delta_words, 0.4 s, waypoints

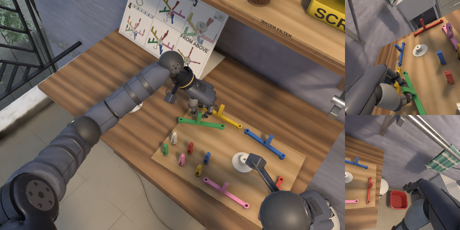R 279 675 201, 0 100 0, 92 0 40, 96, tips 15 -12 123, 21 106 124, 4 106 125, -13 107 122, -28 104 102. L 129 869 590, 2 100 0, -98 2 20, 0, tips 21 -33 125, 21 -57 125, 6 -38 69, -10 -40 66, -21 -39 60. Camera 957, 4 83 56, 100 -4 0

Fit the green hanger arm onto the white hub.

R left 1 cw 1 L left 101 up 21 away 22 ccw 7 tipright 1 open 1t501495499i500502499m500500501r500501501l500500500
